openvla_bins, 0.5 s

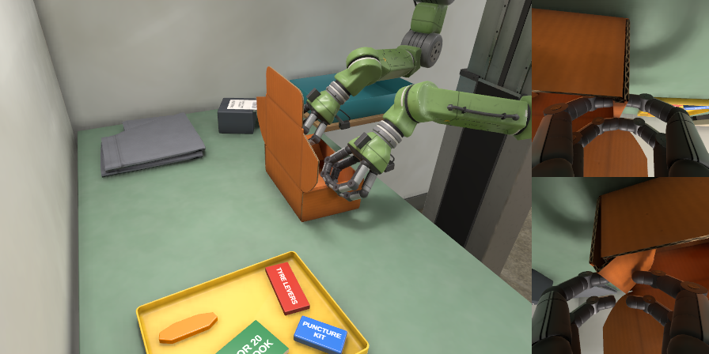R 66 -97 1000, -69 69 23, 16 45 -88, 24, tips 18 -18 130, 18 22 130, -18 15 129, -18 -14 129. L 141 30 825, -68 72 16, 39 53 -75, 5, tips 19 7 130, 18 -14 129, -18 -7 130, -18 3 130. Base. Camera 540, 0 -84 -54

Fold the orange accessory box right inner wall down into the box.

127 129 129 128 127 127 0 128 135 124 128 119 124 128 118 124 128 137 124 128 128 128 128 128 128 0 128 128 128 128 128 128 128 128 128 128 128 128 128 128 128
